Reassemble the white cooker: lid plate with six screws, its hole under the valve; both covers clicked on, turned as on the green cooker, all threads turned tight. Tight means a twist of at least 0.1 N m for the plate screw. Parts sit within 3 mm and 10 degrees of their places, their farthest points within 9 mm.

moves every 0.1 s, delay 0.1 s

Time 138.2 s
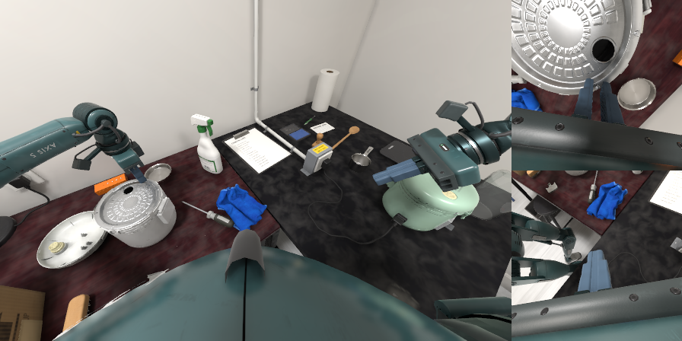C547 R563572313430571510514501599000e630536239 L405606343500600500425500566010e372551275 E498547

hold
L500500500500502500500
L500500500500519500500
L500500500500541500500
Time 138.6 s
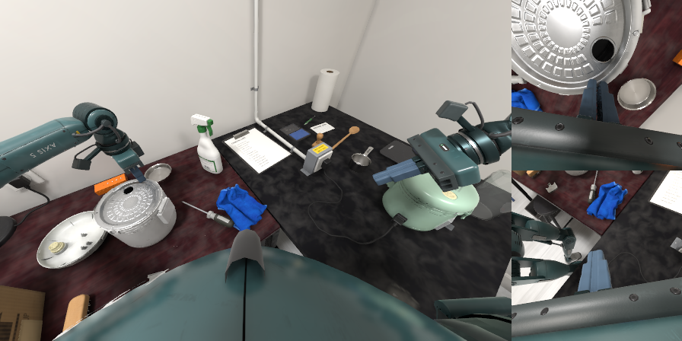C547 R563572313430571510514501599000e630536239 L405606343500600500426500567004e372551275 E498547

L500500500500552500500
L500500500499556500500
L500500500499556500500
L501499500499556500500
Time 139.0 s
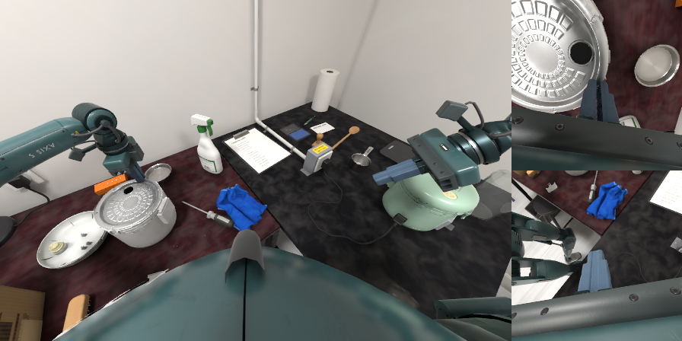C547 R563572313430571510514501599000e630536239 L405606343500600500487500599004e372551275 E498547

L501499500500556500500
L500500500500557500500
L500500499499556500500
L500499499499556501500
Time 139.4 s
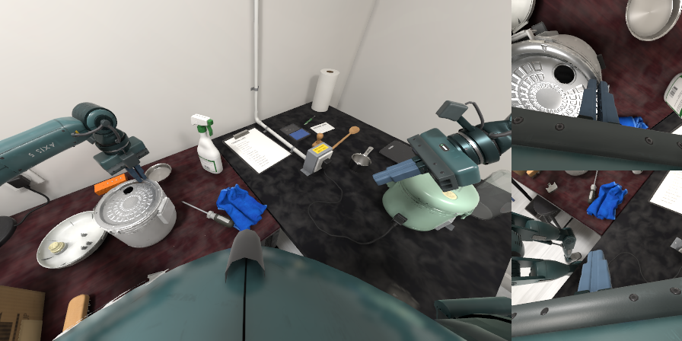C547 R563572313430571510514501599000e630536238 L405606343500600501565499576004e372551275 E498547

L500499499499556501500e499495500
L500500499499556500500
L500500499500557500500
L500500499500556501500
